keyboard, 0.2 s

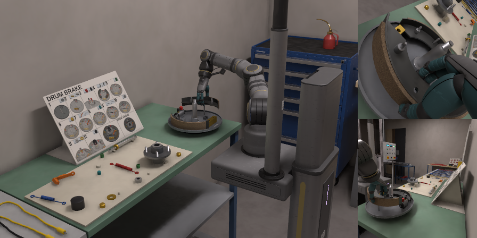R 100 734 1973, 12 99 8, -55 13 -83, 30, tips 13 18 104, 20 62 105, 5 59 105. Base. Camera 1689, -1 38 92, 100 3 0

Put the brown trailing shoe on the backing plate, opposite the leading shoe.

> f8 w1 x15
